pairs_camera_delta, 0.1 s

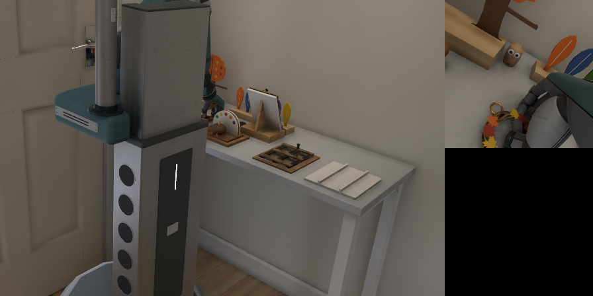R -47 -107 2018, -21 84 50, 75 -19 63, 0, tips 18 35 106, 19 56 108, 7 43 69. Base. Camera 681, 9 -92 -39

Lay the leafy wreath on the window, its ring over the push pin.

position x=+1 y=+0 z=+0 rotation rx=+0.9 ry=+0.9 rz=+0.7 thumb thumb_x=+0 thumb_y=+5 thumb_z=-2 index index_x=+1 index_y=-5 index_z=-2 middle middle_x=+0 middle_y=+0 middle_z=-2 | base forward=+0 left=+0 turn_left=+0.0
